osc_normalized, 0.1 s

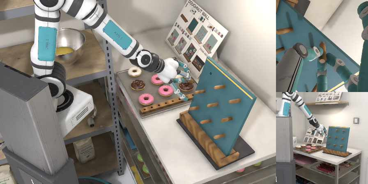R 446 -387 260, 61 -49 -62, 28 -60 75, 7, tips 0 -11 145, 89 -29 145, 7 10 146, -7 10 146, -89 -29 145. Base. Camera -563 -835 1146, 62 43 -66, 54 -84 -3

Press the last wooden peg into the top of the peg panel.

[-0.028, -0.037, 0.043, -0.093, -0.043, 0.060, 0.77, 0.000, 0.000, 0.000, 0.000, 0.000, 0.000, 0.000, 0.000, 0.000, 0.000, 0.000, 0.000, 0.000, 0.000, 0.000, 0.000, 0.000, 0.000]
